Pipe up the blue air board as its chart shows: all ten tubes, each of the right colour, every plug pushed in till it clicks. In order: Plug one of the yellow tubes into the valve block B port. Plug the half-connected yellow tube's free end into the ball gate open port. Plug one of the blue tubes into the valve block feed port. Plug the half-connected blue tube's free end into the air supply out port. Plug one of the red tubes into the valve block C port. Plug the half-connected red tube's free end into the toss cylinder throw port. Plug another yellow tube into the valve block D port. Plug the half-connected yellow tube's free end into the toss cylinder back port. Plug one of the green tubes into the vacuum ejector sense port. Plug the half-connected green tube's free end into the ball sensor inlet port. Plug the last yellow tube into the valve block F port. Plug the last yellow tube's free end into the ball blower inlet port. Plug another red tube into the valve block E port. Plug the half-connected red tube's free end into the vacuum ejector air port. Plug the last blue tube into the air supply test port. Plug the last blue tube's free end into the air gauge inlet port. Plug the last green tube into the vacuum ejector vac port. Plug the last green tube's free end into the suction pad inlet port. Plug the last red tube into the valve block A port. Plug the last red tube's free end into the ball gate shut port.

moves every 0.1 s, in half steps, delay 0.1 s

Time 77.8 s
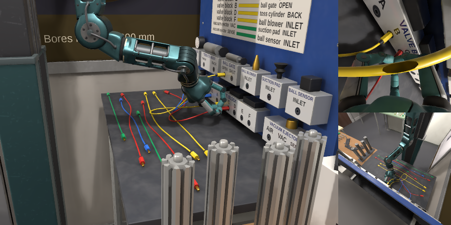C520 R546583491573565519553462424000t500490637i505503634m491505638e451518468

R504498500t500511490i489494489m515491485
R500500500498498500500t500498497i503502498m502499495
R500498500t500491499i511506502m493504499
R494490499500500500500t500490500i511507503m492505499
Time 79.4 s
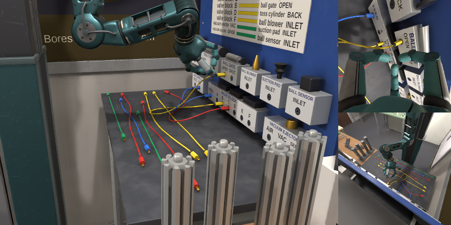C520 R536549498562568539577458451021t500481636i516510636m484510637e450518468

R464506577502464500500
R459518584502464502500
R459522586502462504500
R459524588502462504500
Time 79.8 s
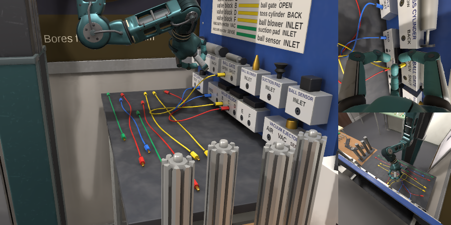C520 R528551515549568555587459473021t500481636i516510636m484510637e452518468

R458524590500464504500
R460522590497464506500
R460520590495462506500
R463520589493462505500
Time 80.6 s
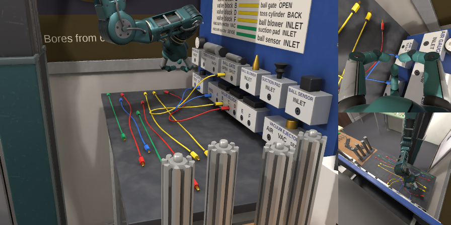C520 R511560552511574566591465524021t500481636i516510636m484510637e468515481

R478508554494472501500
R486506537496476502500
R492504521498482502500
R497500510498490500500
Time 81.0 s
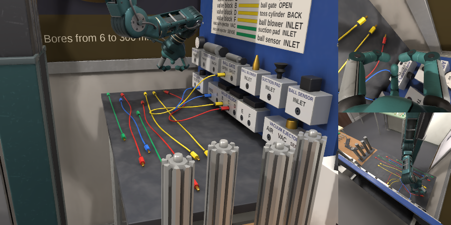C520 R506562563497576564585467542021t500481636i516510636m484510637e474512489

hold
R500500500500500500500
hold
hold
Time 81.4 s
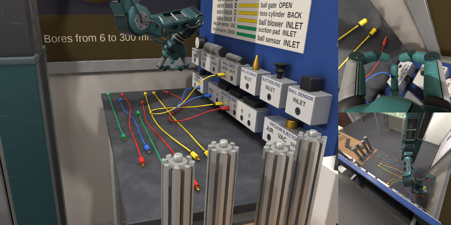C520 R506562563496577564583468545021t500481636i516510636m484510637e474512490

R500510500e500510500
R500526498e500526500
R500542498e500538500
R502550500e502542500
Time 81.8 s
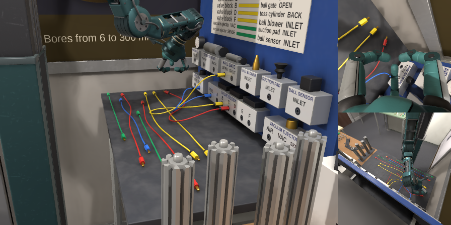C520 R506566563496577564583468545021t500481636i516510636m484510637e474516490

R502550500e502542500
R500544500e500542500
R500532500e500542500
R500516500e500530500
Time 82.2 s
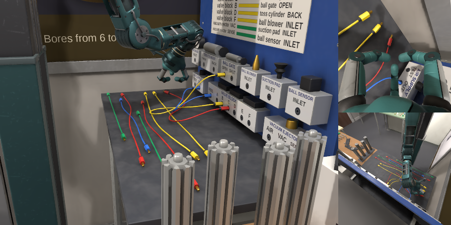C520 R506576563496577564584468545021t500481636i516510636m484510637e474525490

hold
hold
hold
hold
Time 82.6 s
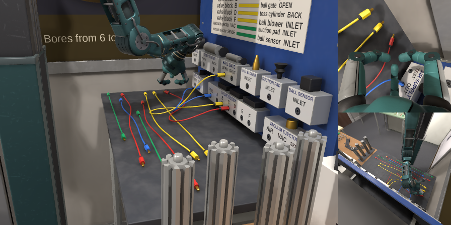C520 R506577563496577564584468544021t500481636i516510636m484510637e474527490

R486516519494502495500
R476532536489504493500
R481540548484498496500
R495542550486492501500
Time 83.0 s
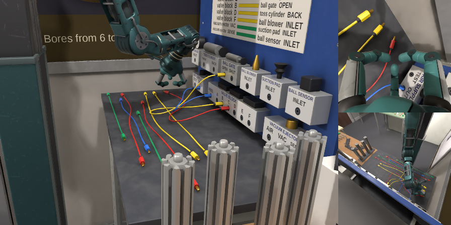C520 R503581568499580560583468545021t500481636i516510636m484510637e474525495

R504544537488490503500
R506546517490492503500
R504538504494494503500
R500528498t500503500i498499500m503498500
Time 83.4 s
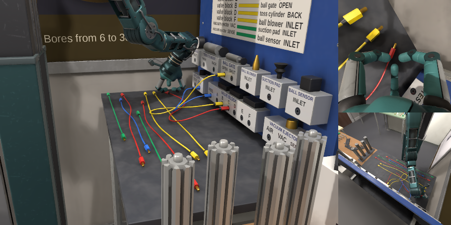C520 R504591574494585552581473553021t500481636i516510636m484510637e481518505

R498516498500500500500t500505500i496498500m505497500
R498512498
R496512500t500504500i496498500m504498500
Rt500504500i496497500m504498500
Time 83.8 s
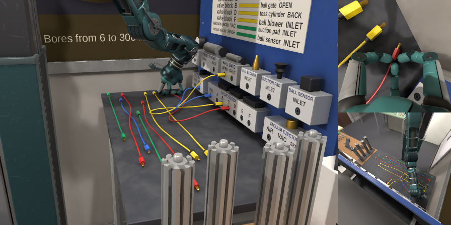C520 R504593574494585553580473553012t500486636i513508636m488507636e482517506

R496512500t500499500i499500500m504498500
Rt500499500m504498500
Rm504498500
Rt500503499i496498498m503498498
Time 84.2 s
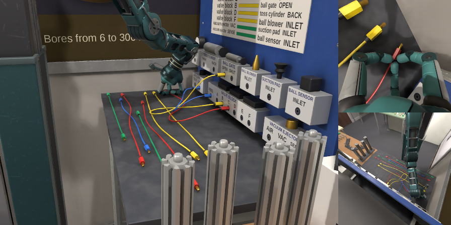C520 R504593574494585553580473553010t500486636i513507636m491505636e482517506

R496506500t500504498i495497497m503498497
R496498500
R496484500i495497497m504498496
R500468500t500505497i495497498m505497496
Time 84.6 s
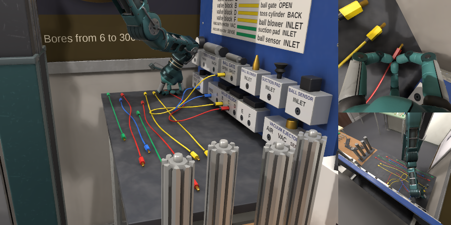C520 R503593574493585552580474554007t500486636i510506634m491505636e481518505

R500452498t500505497i496498498m505497496
R500446498i497498499m506496496
R500464500t500505497i497498498m507496495
R500488500t500506497i496498498m508495495
